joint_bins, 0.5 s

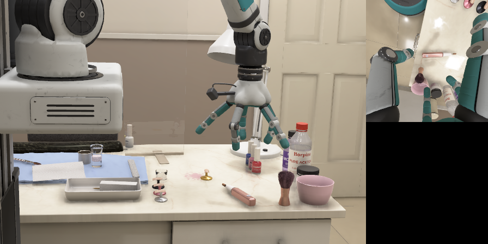R joints -39 40 103 0 37 -13, 471 338 166, 0 0 -100, 61 79 0, 97, tips 0 -57 147, 113 -36 129, 33 46 147, -33 46 147, -113 -36 129. Torso joints 764. Camera 158 -1004 504, 11 97 -21, 99 -11 3

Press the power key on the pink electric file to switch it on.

128 127 129 128 128 128 224 128 114 128 128 128 128 136 140 128 120 140 128 128 128 128 128
